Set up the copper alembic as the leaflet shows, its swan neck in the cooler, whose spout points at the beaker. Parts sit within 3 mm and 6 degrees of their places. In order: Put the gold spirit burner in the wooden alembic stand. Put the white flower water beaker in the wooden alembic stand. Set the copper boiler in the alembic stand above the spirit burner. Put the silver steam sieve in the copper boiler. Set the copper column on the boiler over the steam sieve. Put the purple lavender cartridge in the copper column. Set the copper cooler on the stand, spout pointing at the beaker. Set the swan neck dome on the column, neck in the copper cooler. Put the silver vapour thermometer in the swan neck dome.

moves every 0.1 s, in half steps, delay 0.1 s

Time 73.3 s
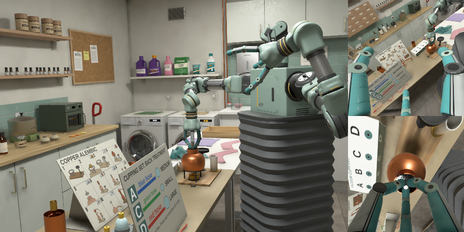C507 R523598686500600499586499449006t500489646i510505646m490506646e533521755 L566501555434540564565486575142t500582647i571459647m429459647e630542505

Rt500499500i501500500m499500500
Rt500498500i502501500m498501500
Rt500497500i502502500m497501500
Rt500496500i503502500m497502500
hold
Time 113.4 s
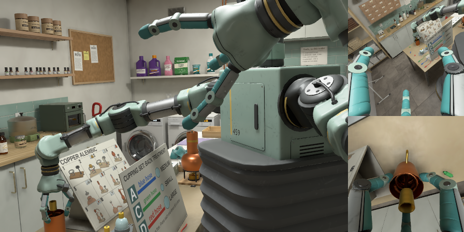C507 R393621540500600500406500466064t500461646i535520646m466521646e459539553 L508501381433540563563486576142t500582647i571459647m429459647e574542332

R504492501
hold
hold
R504490499
R506482498
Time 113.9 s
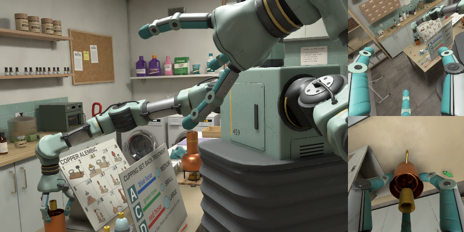C507 R393621540500600500406500466064t500461646i535520646m466521646e459538553 L508501381433540563563486576142t500582647i571459647m429459647e574542332

R510462497
R517440494500496500500e503458526
R528412489500492500500e509438543
R539390484500488500500e513428550
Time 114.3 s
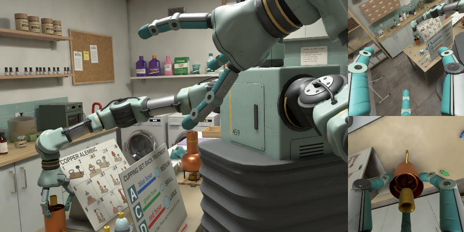C507 R395613539500600500407500464064t500461646i535520646m466521646e460532558 L508502381433540563563486576142t500582647i571459647m429459647e574542332

R554372478500484500500i459478478m539475478e524422560
R564366477500482500500
R579378486500480500500
R587396502499480498500
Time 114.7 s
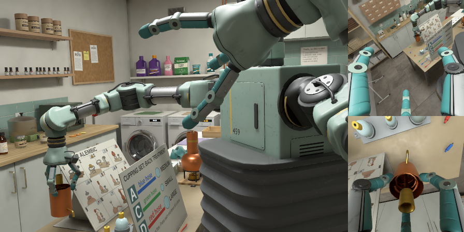C507 R405591536499600500411499455064t500461646i534520646m465520646e466519571 L509501381433540563563486576142t500582647i571459647m429459647e574541332

R596422527499478498500
R600442550499478498500
R590452576499478498500
R572452593499480498500
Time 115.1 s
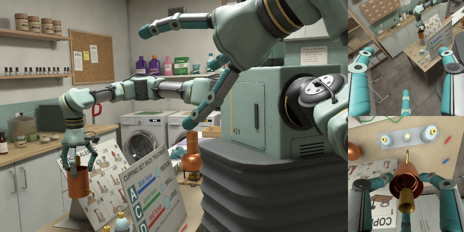C507 R421580543499600500418499443064t500461646i534521646m465520646e478515586 L508502380433540563563486576142t500582647i571459647m429459647e574541332

R542446597499480498500
R519442590501482498500
R502448570502486499500
R498458548502492499500
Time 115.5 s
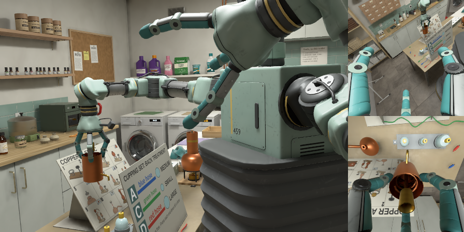C507 R426572559500600500424500435064t500461646i534521646m465520646e487515594 L509501381433540563563487576142t500582647i571459647m429459647e574541332

R498474525500496500500
hold
hold
hold
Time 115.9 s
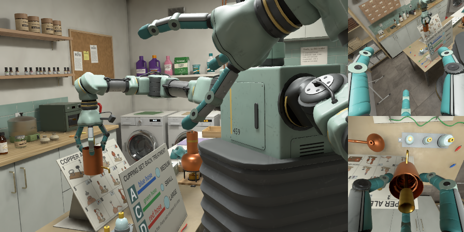C507 R425569562500600500425500433064t500461646i534521646m465520646e488514595 L508501381433540563563486576142t500582647i571459647m429459647e574541332

hold
hold
R502496499
R501498498
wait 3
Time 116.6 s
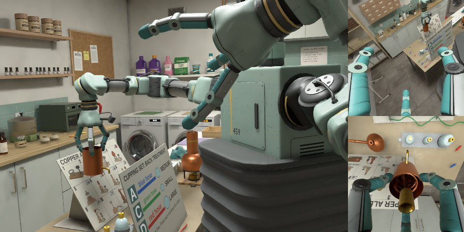C507 R425569562500600500425500433064t500461646i534521646m465520646e488514595 L508501381433540563563486576142t500582647i571459647m429459647e574541332

hold
B498496498
B494489495
B489481490
B485473486
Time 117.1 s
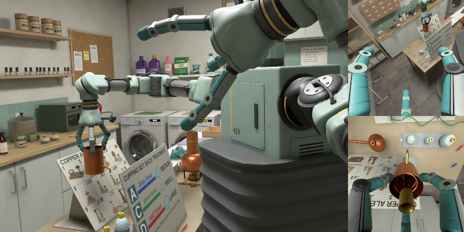C507 R427569566500600500425500434064t500461646i534521646m465520646e490514600 L508502384434540564564486575142t500582647i571459647m429459647e573541336

B480465482
B476457479
B473452475
B470447473
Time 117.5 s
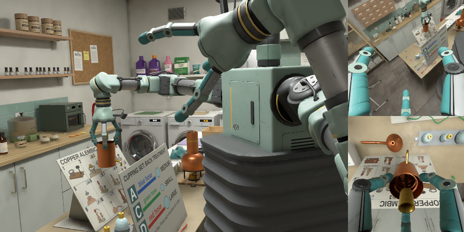C507 R436569595500600500421500439064t500461646i534521646m465520646e501514624 L506501408438540567569487571142t500582647i571459647m429459647e567541355

B467443471
B465439469
B464437467
B463436467
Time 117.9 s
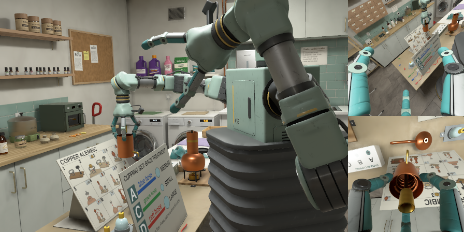C507 R451569634500600500416500446064t500461646i534521646m465520646e519514657 L505502442444540573575486565142t500582647i571459647m429459647e562541384

B463436467
B463437467
B464438468
B466441470
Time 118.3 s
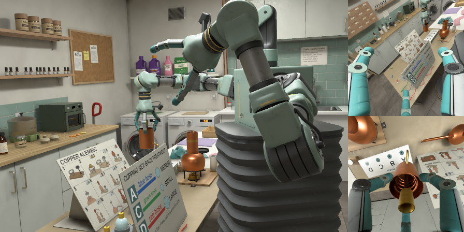C507 R472570675500600499411500454064t500461646i534521646m465520646e541514690 L507501479451541577580487558142t500582647i571459647m429459647e558541415

Ri460477478m540477477 B469446472
B472451475
B476457478
B480463482
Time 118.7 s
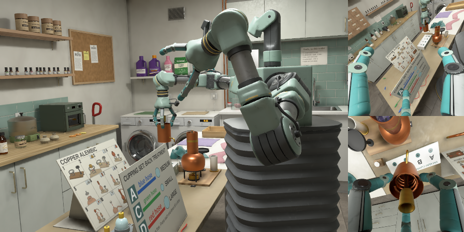C507 R491569705500600499408499461064t500461646i535520646m465520646e561514715 L512501507457541581584487552142t500582647i571459647m429459647e558542439

B484471485
B488478489
B492487493
hold
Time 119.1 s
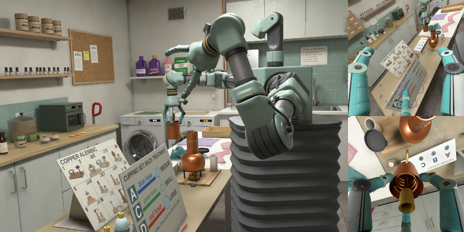C507 R500570719500600499407499464064t500461646i535520646m465520646e570514727 L515501520460541582586487549142t500582647i571459647m429459647e559542451

hold
hold
hold
hold
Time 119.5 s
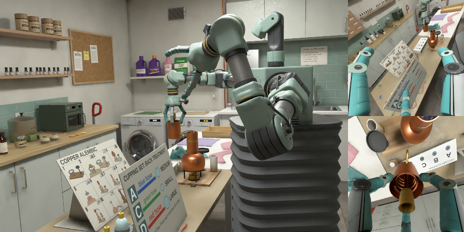C507 R500569717500600500407500464064t500461646i535520646m465520646e571514727 L514502518460540582586486549142t500582647i571459647m429459647e559542451

hold
hold
hold
hold
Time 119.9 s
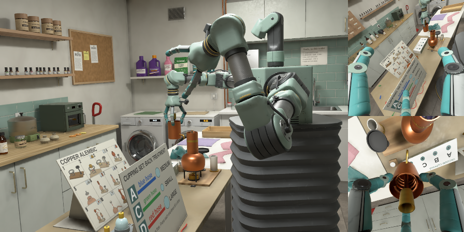C507 R501569719500600500407500464064t500461646i535520646m465520646e571514727 L515501520460541582586487549142t500582647i571459647m429459647e558541451

hold
Rm540475478
hold
R507496500
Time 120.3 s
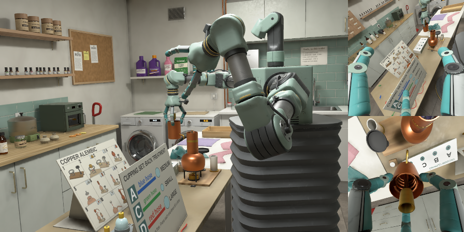C507 R500569718500600500407500464064t500461646i534520646m465520646e571514727 L514502519460540582586486549142t500582647i571459647m429459647e558541451

R518500502500496500500
R536506506500490500500
R563518512500482500500
R589528515500474500500
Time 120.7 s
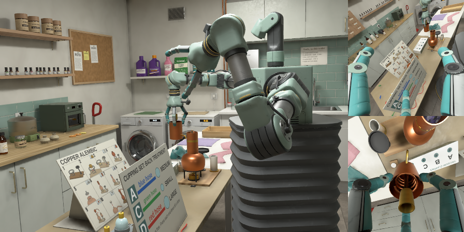C507 R505571719500600500409500459064t500461646i534520646m465520646e576516728 L514501519460540582586486549142t500582647i571459647m429459647e559541451

R615538521500466500500
R631542522500462500500
R628540525500464500500
R613536521500468500500
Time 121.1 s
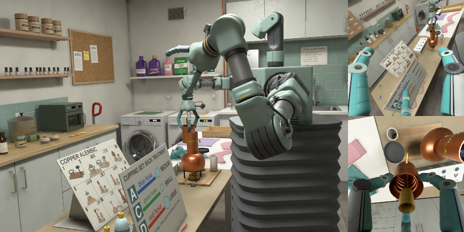C507 R526579724500600500419500441064t500460646i534520646m465520646e596522731 L515501519460540582586487549142t500582647i571459647m429459647e558541451

R584524514500476500500
R556516507502484499500e550520494
R528506502
R512500499500496500500
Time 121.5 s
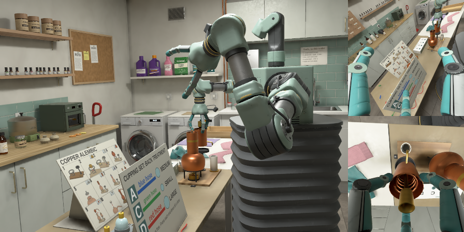C507 R537583726500600500427500432064t500461646i534520646m465520646e608526730 L515501519460540582586487549142t500582647i571459647m429459647e558541451

R504496499
hold
hold
R502498499
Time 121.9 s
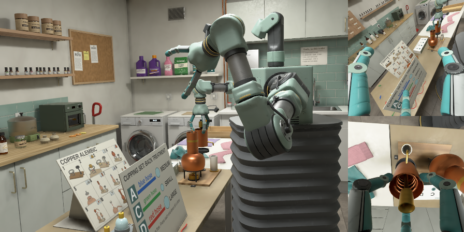C507 R538583726500600500427500432064t500461646i534520646m465520646e609526730 L515501519460540582586486549142t500582647i571459647m429459647e558541451

R502502499
R503510500
R504514499
R504520499498498501500
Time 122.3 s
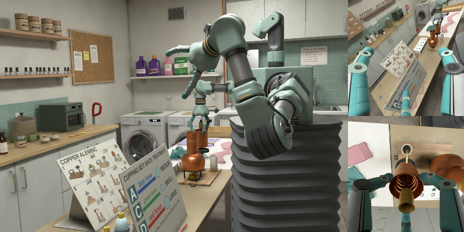C507 R538585726500600500427500432064t500461646i534520646m465520646e609526730 L515501519460540582586486549142t500582647i571459647m429459647e558541451

R503522498
R504520499
R502516499500500500500
R502510499
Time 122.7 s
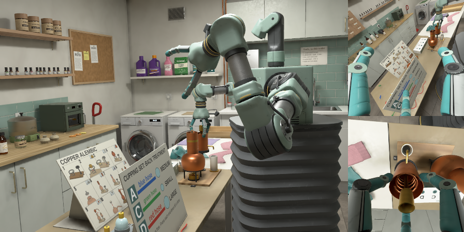C507 R538590726499600499428499431064t500461646i534520646m465520646e609526730 L515501519460540582586486549142t500582647i571459647m429459647e558541451

R502506499
hold
hold
hold
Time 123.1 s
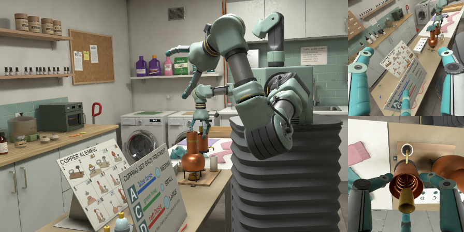C507 R538590726500600499428499431064t500461646i534520646m465520646e609526730 L515501519460540582586486549142t500582647i571459647m429459647e558541451

hold
R503500498t500517495i477488492m522486492
Rt500499500i499500500m500500501
Rt500499500i501501500m499501500
Rt500498500i502501500m499501500
Rt500497500i503501500m498501500
Rt500492500i507504500m494503500
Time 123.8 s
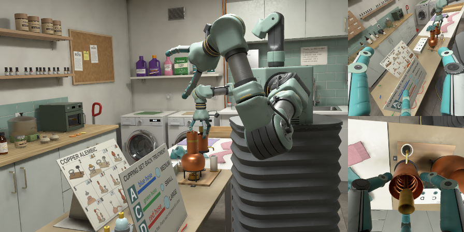C507 R538591726499600499428499431070t500457646i537522646m462522646e609526730 L515501519460540582586486549142t500582647i571459647m429459647e558542451

Rt500492500i507504500m492504500
Rm495503500
Rt500498501
hold
hold
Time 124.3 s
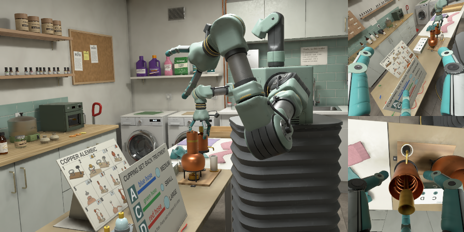C507 R538591726499600499427499431085t500449647i543525646m456525647e609526730 L515501519460540582586486549142t500582647i571459647m429459647e558541451

hold
R502490499
R503480500
R503460500
R500442500
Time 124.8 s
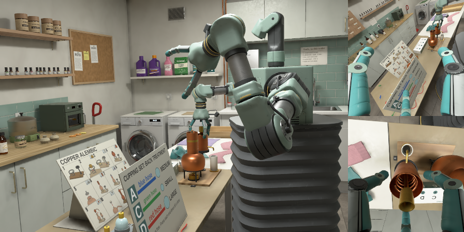C507 R538588726499600499427499431085t500449647i544525646m456525647e609526730 L515501519460540582586486549142t500582647i571459647m429459647e558541451

R490422500501502504500
R476410497501506509500t500496500i504502501m497502500
R452408498503510518500t500492500i508504501m493504500
R425416494504514527500
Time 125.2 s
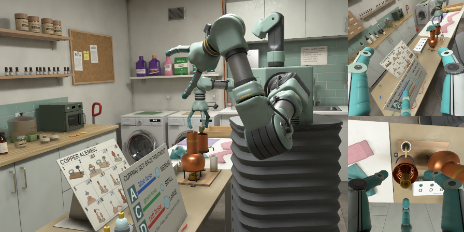C507 R534574726494600500426496433093t500445647i547527647m453527647e607524730 L515501519460540582586487549142t500582647i571459647m429459647e558541451

R400430487505520538500e458494503
R388442474505522545500e458494503
R389458451504524551500e466496500
R398470425503524552500e470492499
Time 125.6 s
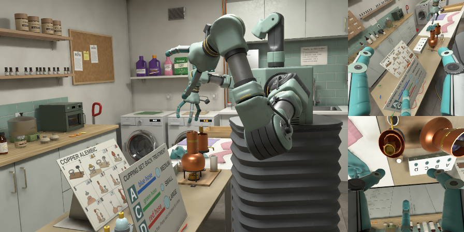C507 R515564723471596505421479443101t500442647i551529647m449529647e600523731 L514502519460540582586486549142t500582647i571459647m429459647e558542451

R411484399501524553500e470492499
R420492380498522553500
R425498367497522554500
R426500361493520552500
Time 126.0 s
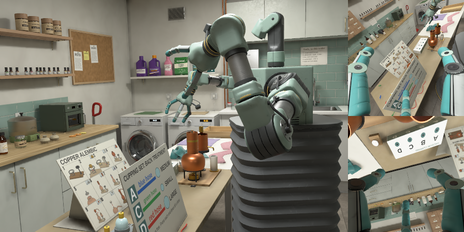C507 R499561704444582511424454454101t500442647i551529647m449529647e593521731 L515501519460540582586487549142t500582647i571459647m429459647e558541451

R427502358491520546500e386476485
R426502361488518538500e359472475
R424500362486518529500e334468456
R426502364484518519500e329470442
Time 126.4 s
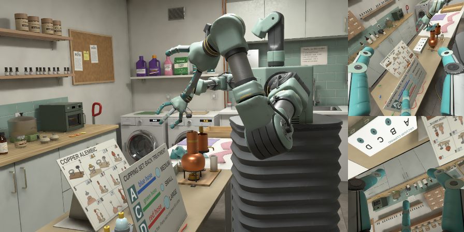C507 R485562680427567514433434466101t500442647i551529647m449529647e571516727 L515501519460540582586486549142t500582647i571459647m429459647e558541451

R431508365483518510500
R438520368480518502500
R450538371478518493500
R460556374477518485500
